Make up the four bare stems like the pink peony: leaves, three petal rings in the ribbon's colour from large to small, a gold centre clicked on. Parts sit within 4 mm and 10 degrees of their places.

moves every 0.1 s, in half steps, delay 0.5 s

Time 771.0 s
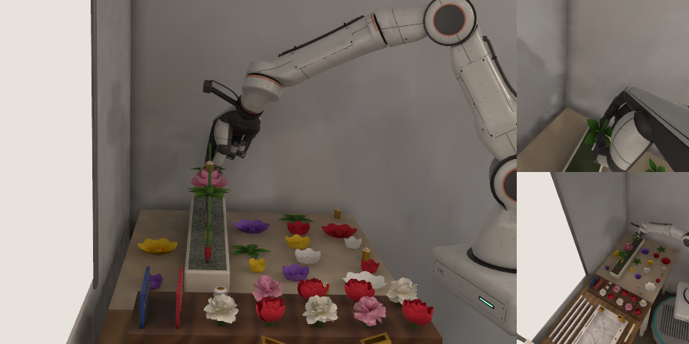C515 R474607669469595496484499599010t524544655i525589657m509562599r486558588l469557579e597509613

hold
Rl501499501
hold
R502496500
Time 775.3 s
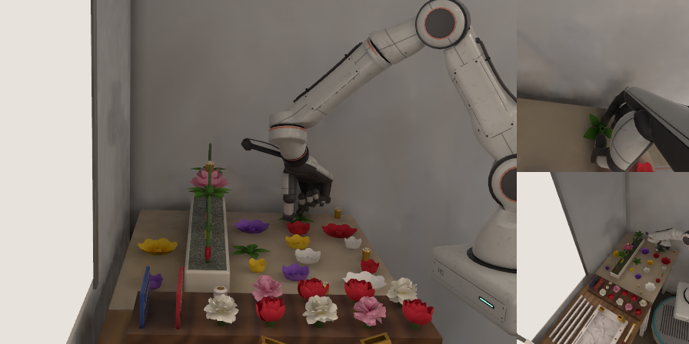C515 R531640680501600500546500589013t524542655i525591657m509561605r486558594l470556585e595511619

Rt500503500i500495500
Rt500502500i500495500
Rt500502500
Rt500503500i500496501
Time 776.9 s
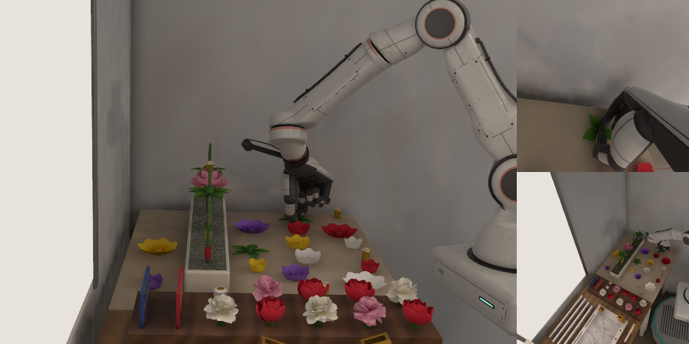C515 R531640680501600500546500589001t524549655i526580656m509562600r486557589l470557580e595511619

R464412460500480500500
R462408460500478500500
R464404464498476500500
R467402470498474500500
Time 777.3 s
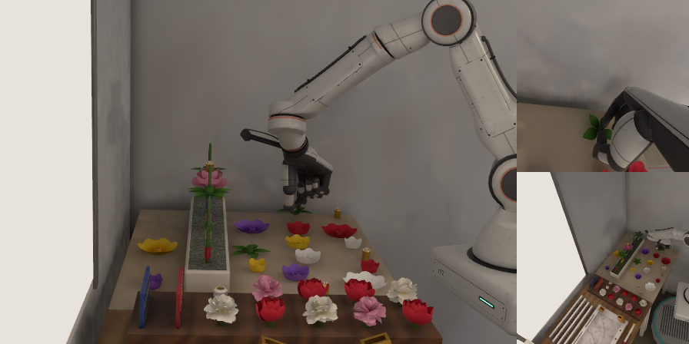C515 R528631678500600500544500590000t525550655i526581656m509562597r486558587l469557579e599508616

R463402472500472500500
R455408470500472500500
R440420463498472500500
R428434459498474500500
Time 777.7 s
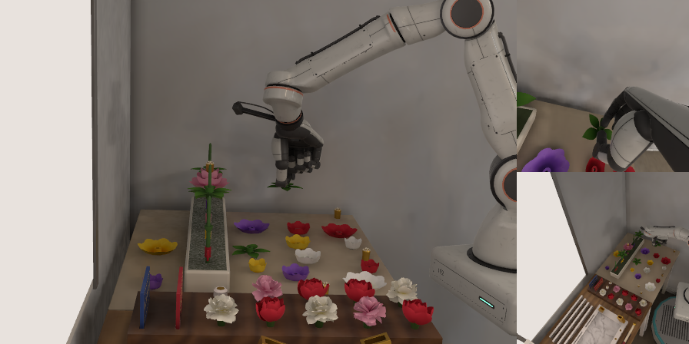C515 R521614670500600500531500595000t525550655i526581656m509562597r486558587l469557579e604505611

R420448454500474500500
R414458452500474502500
R414466450500476502500
R416474452498480502500
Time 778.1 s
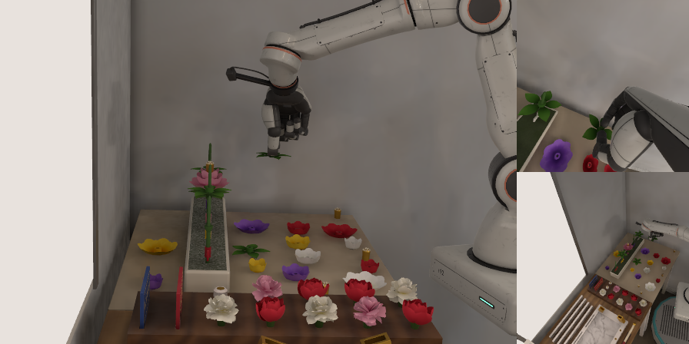C515 R512593663501600500511500599000t525550655i526581656m509562597r486558587l469557579e610502608

R424488458498488502500
R438500465
R461510478
R482512491
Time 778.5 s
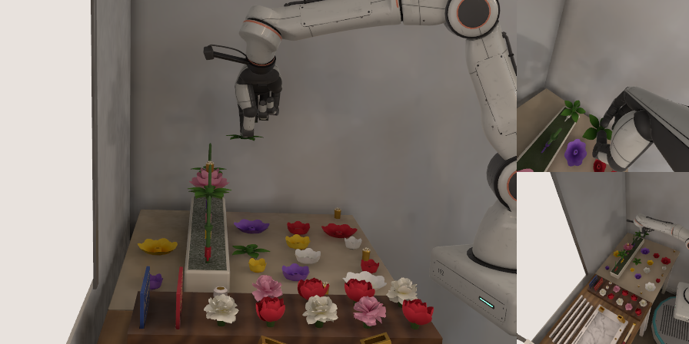C515 R494582653502600500491500600000t525550655i526581656m509562597r486558587l469557579e604504606

R496508498
hold
R502498500
R502498500500498502500
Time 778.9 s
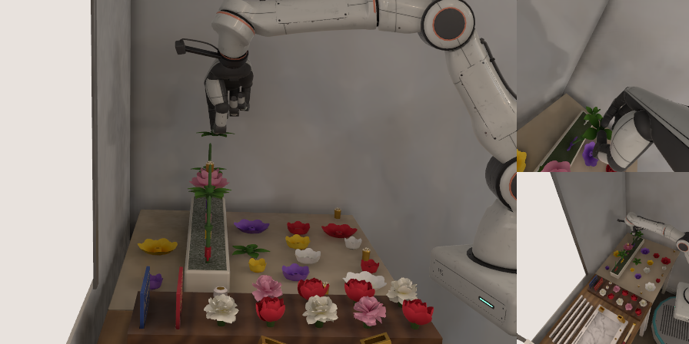C515 R478581644502600500484500599000t525550655i526581656m509562597r486558587l469557579e590512605

hold
hold
hold
hold
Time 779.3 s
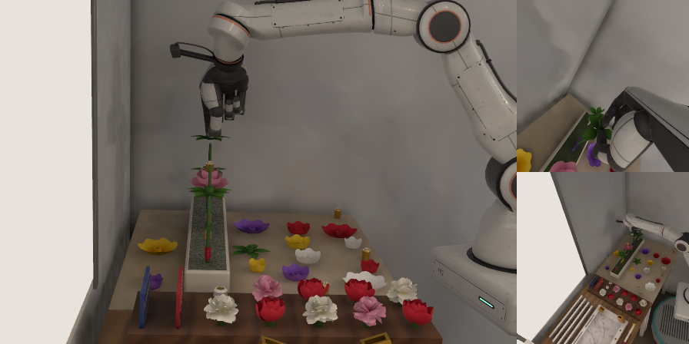C515 R477582643501600500484500599000t525550655i526581656m509562597r486558587l469557579e590512605

R504500500
R504500502
hold
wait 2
R502500498504500500500
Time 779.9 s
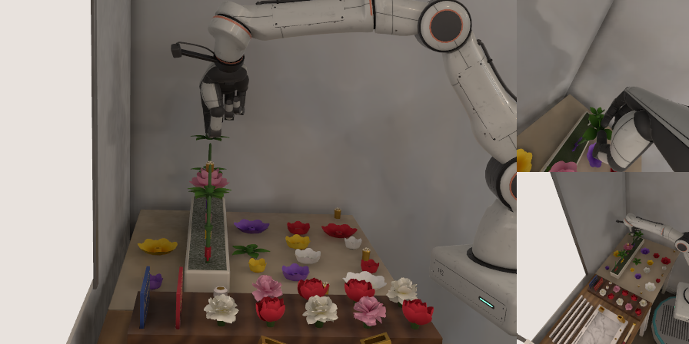C515 R477582643501600500483500599000t525550655i526581656m509562597r486558587l469557579e590512605

R502504498508500498500
R502510498
R502514500
R504514502
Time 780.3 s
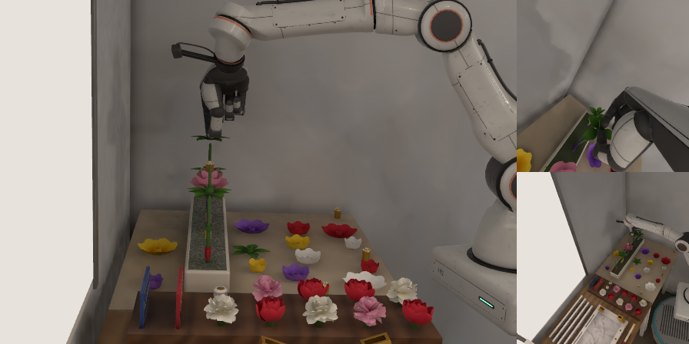C515 R477582644501600500483500599000t525550655i526581656m509562597r486558587l469557579e591511605

R502516500
R502522500
R502530500
R502534500
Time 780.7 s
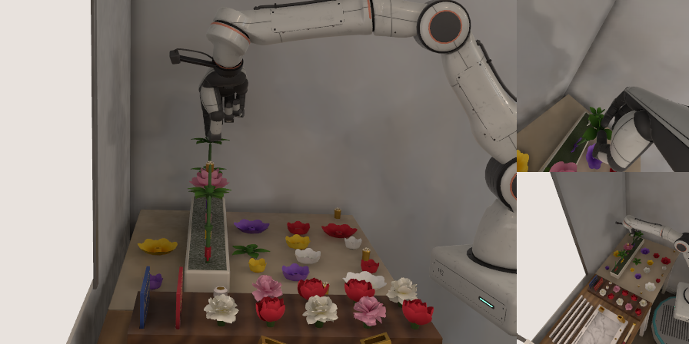C515 R477584643502600503483497599000t525550655i526581656m509562597r486558587l469557579e590512604

R502534500
R502528500
R504524500
R502516500
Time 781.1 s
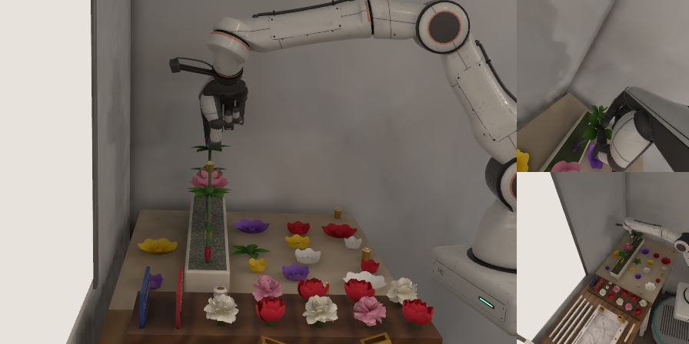C515 R477589644502600503483497599000t525550655i526581656m509562597r486558587l469557579e589512604

R502510500
hold
R502502500t500501499
Rt500501500i500499500
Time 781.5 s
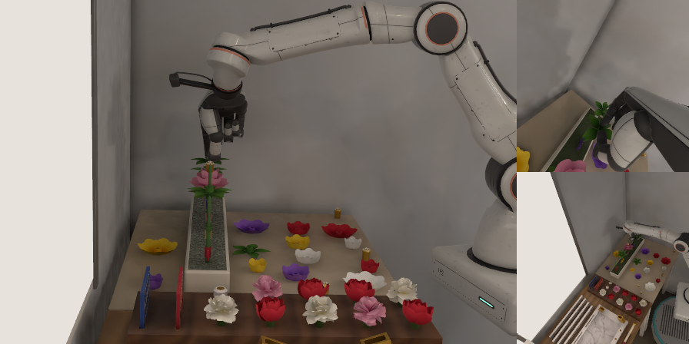C515 R477596644502600503483497599000t524550655i526581656m509562597r486558587l469557579e588513604

Rt500499500i500501500
Rt500499500i500502500
Rt500498500i500502500
Rt500497500i499503500
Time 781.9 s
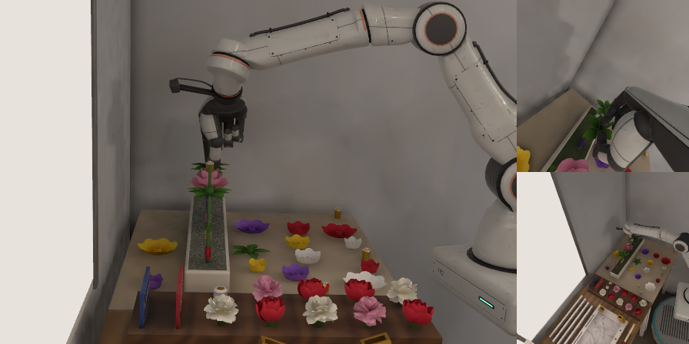C515 R477599644502600503483497599000t524550655i526581656m509562597r486558587l469557579e588513604

Rt500494500i499507500m500500502r500500502l500499502
Ri499507500m500500503r500500503l500500502
Rm500500503l500500502
Ri500502500m500500503r500500503l501500502
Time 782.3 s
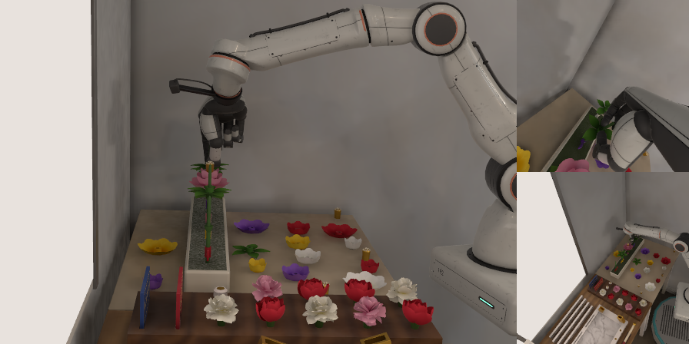C515 R477599644502600503483497599003t524548655i526583657m509562597r486558587l469557579e588513604

Rm499500503r500500503l501500502
Rm499500503l501500502
Rm500500503r500499502l500499502
hold
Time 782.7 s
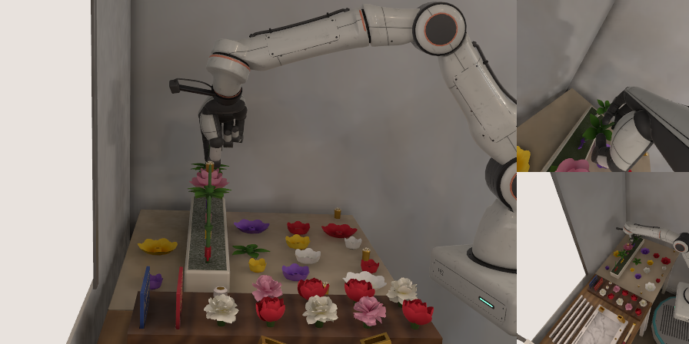C515 R477599644502600503483497599011t524543655i525590657m509562600r486558589l469557581e588513604

hold
R502484500l501500501
R504470498
R512462491
R521464485
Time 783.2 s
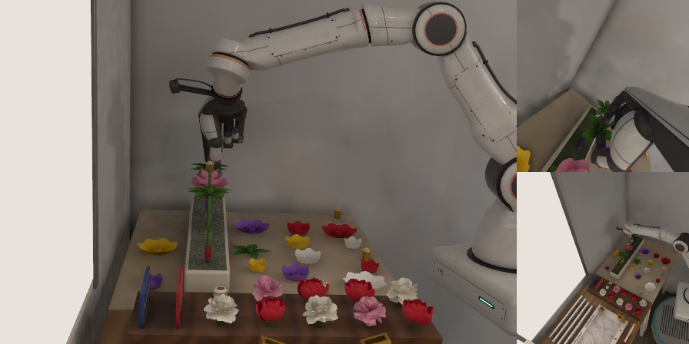C515 R477599644502600503483497599013t524542655i525591657m509561605r486557593l469556584e588513604

R535474476500496500500
R546486466498494500500
R558506451498490500500
R565526439498486500500
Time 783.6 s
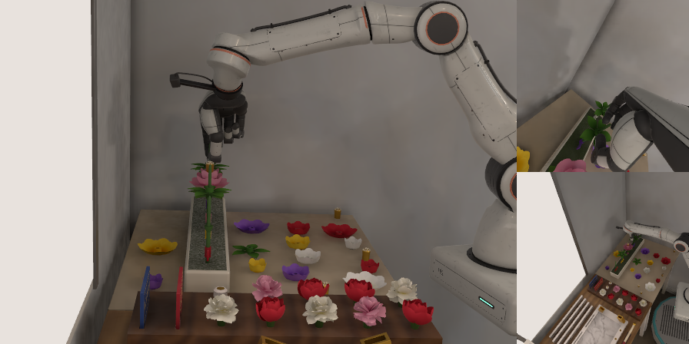C515 R477595643502600503483497599013t524542655i525591657m509561605r486557593l470556585e589513604

R563542437498486500500
R555550443498486500500
R544570454496484498500
R530588467496484498500
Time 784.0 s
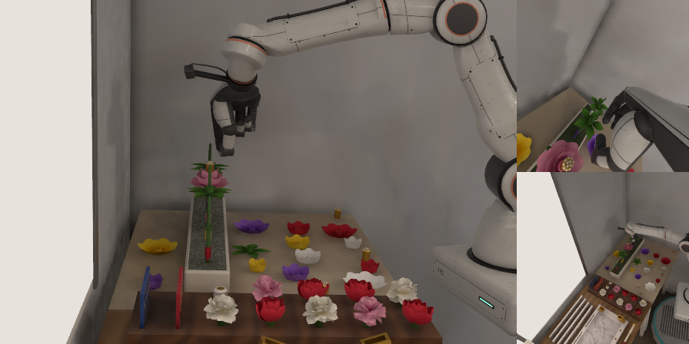C515 R485591637501600503480498598013t524542655i525591657m509561605r486557593l470556585e596508602

R519600479496486500500
R513602487498488500500
R510596494498492500500
R504578498
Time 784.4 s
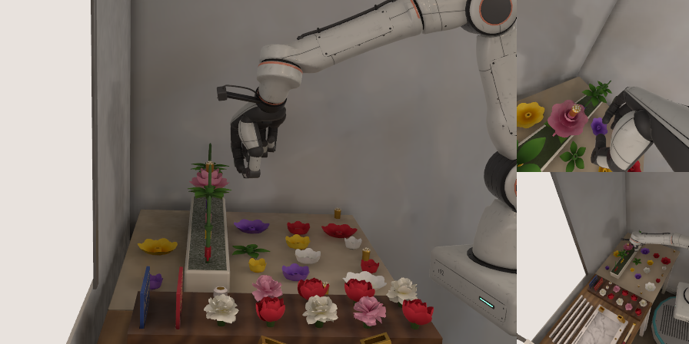C515 R498601624500600502469498595013t524542655i525591657m509561605r486557593l470556585e610502600

R502554500
R502534500
R502516500
hold
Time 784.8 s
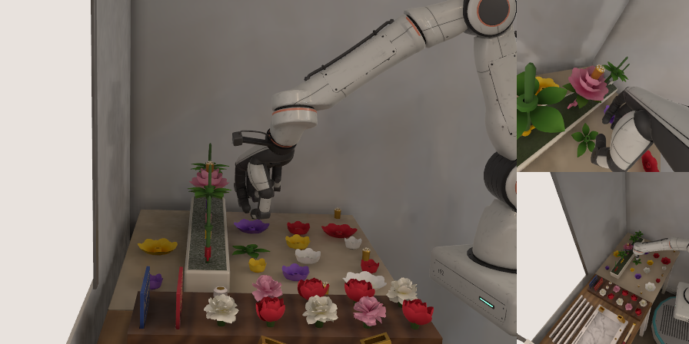C515 R502623619501600501459500591013t524542655i525591657m509561605r486557593l470556585e608503599

hold
hold
hold
R500510502
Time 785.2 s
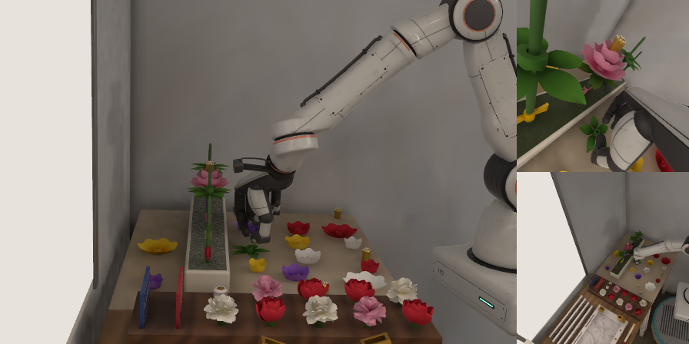C515 R502634619501600500459500591013t524542655i525591657m509561605r486557593l470556585e601506598

R500522502
R502526500
R502520500
R502514500
R502508502
R502504500
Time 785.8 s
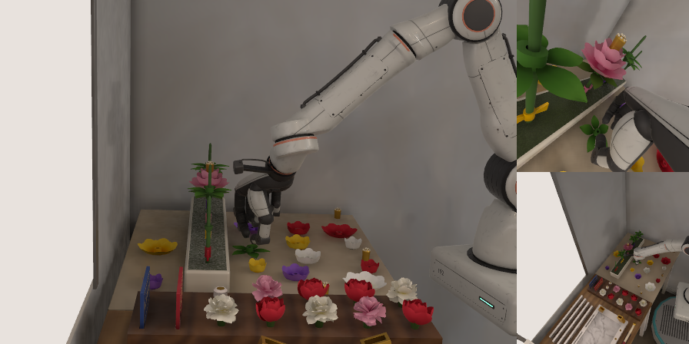C515 R502635619500600500459500591013t524542655i525591657m509561605r486557593l470556585e601506598

hold
hold
Rt500503500i500498500
Rt500505500i500495500
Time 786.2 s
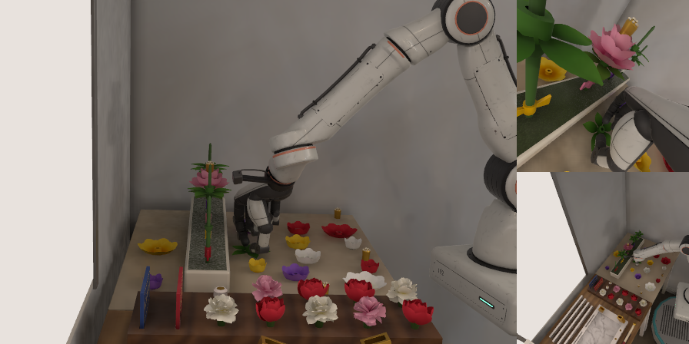C515 R502640619501600500459500591013t524542655i525591656m509561605r486557593l470556585e598507598

hold
Rt500503500i500496501
Rt500502500i500496501
Rt500502500i500496501
Rt500503500i500495500
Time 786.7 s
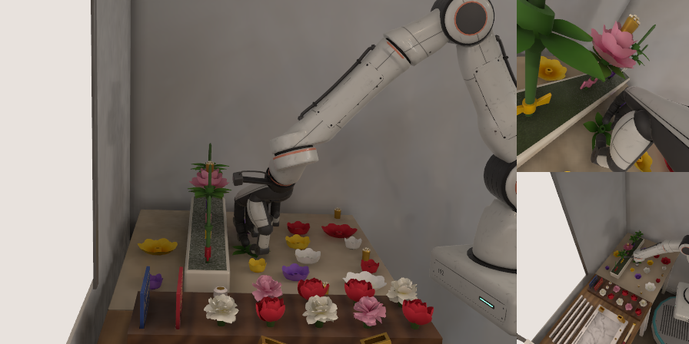C515 R502640619500600500459500591010t524544655i525590656m509561605r486557593l470556585e598507598

Rt500504500i500501500
Rt500499500i500500501
Rt500501499i500498500m500500499r500500499l500500498
Rm500500496r500500496l500500496
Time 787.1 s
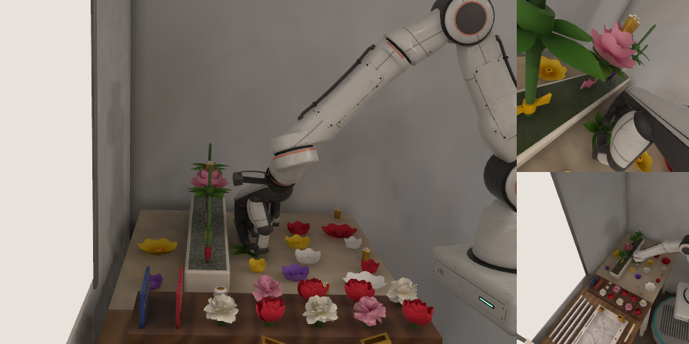C515 R502640619500600500459500591003t524548655i525584656m509561605r486557593l470556585e598507598

Ri500497499m500500496r500500496
R502500500t500502499m500500496r500500496l501501497
R502492500m500500496r500501497l500501497
R502480500m500501497
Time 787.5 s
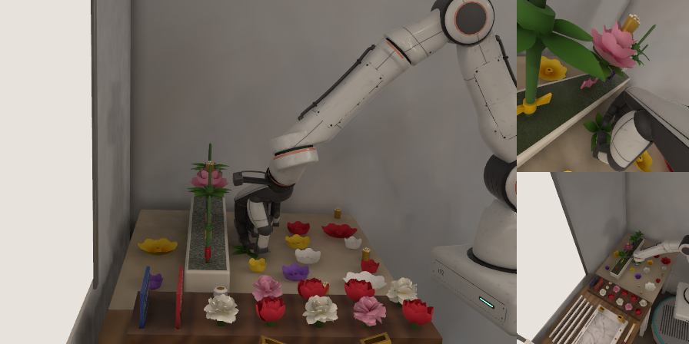C515 R502640619500600500459500591001t524549655i526582656m509561605r486557593l470556585e598507598

R500460500500498500500r499501498
R500442500500496500500
R504422500500488500500
R506408500500480500500
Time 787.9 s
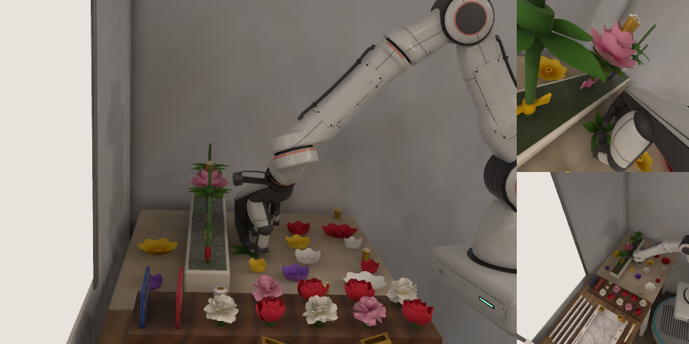C515 R502640619500600500459500591000t524549654i526581656m509561600r486557589l470556580e598507598

R508398498500474500500
R508396496500470500500
R510396492500466500500
R514396489500464500500
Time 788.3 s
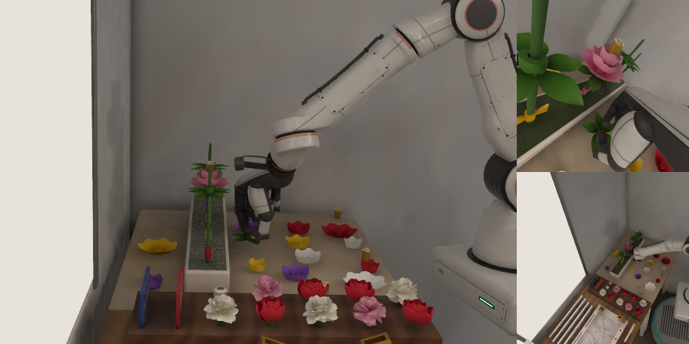C515 R502628619500600500455500589001t524549654i526581656m509562597r486558586l469557578e606504599

R517402489500466498500
R521404485500464498500
R525408479498464500500
R529416473498466500500
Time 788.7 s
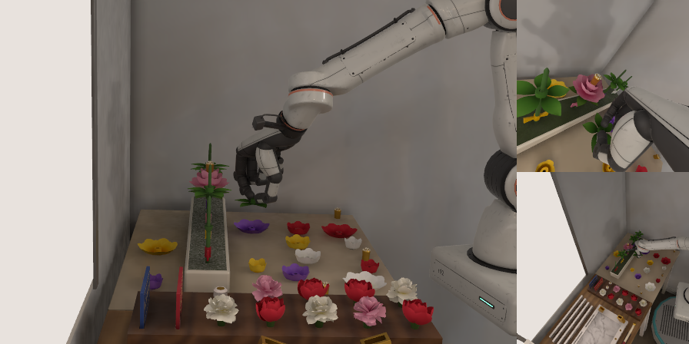C515 R503609618500600500438500579001t524549654i526581656m509562597r486558586l469557578e619500600

R532422464498464498500
R534432454500464498500
R529450447500468500500
R521470439498472498500
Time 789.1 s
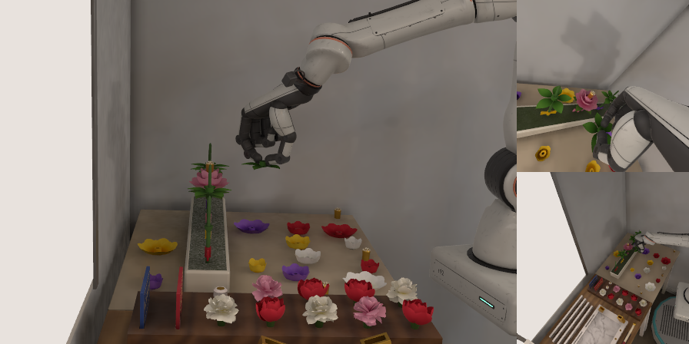C515 R507587615500600501420500559001t524549654i526581656m509562597r486558586l469557578e635498601

R499488434498472498500
R477500433498472498500
R455514434498468498500
R437522437498466498500
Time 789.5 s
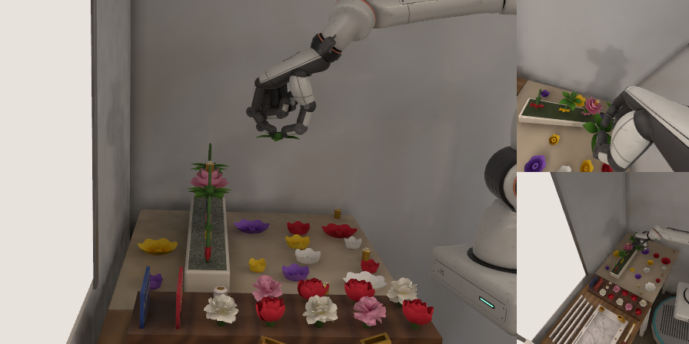C515 R514571607499600501407499536001t524549654i526581656m509562597r486558586l469557578e649498601

R425526440498464498500
R421530444496464500500
R417532446496466502500
R419536448496468502500
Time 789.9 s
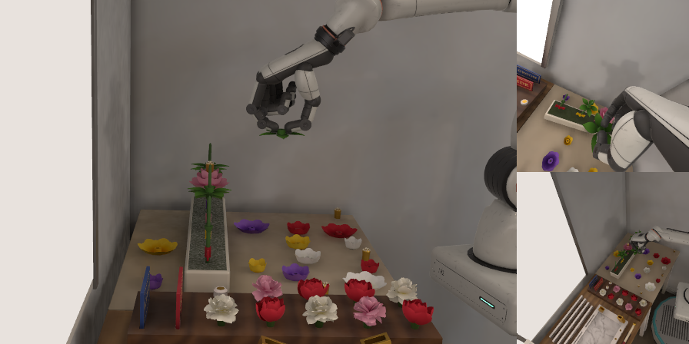C515 R511569591500600502401500512001t524549654i526581656m509562597r486558586l469557578e647498602

R427540445496468502500
R441544449498472502500
R462550462498478502500
R481554475496482502500
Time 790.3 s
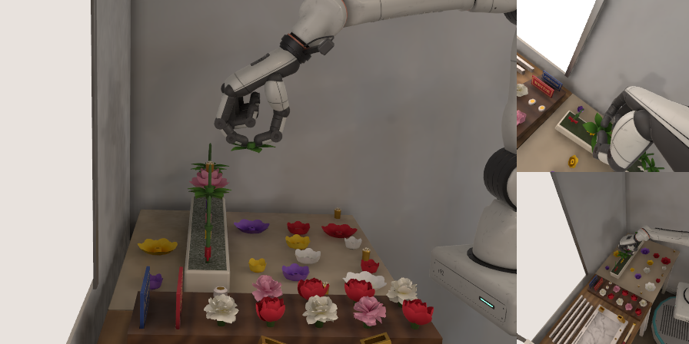C515 R494575578501600502401501485001t524549654i526581656m509562597r486558586l469557578e628498600

R493546488496488502500
R500532496498494502500
R502518500
hold
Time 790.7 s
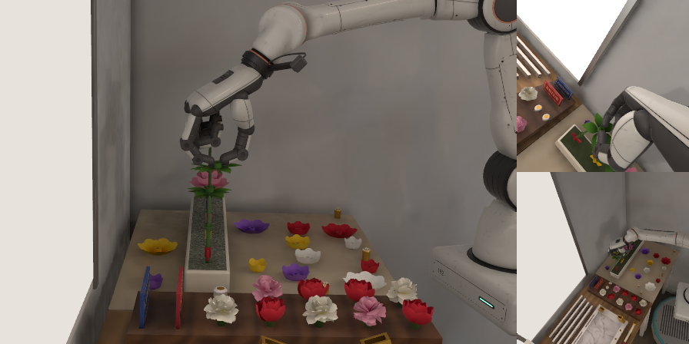C515 R481584567501600502407502464001t524549654i526581656m509562597r486558586l469557578e611502598

hold
Rt501502500m500500499
hold
R502502500498500502500
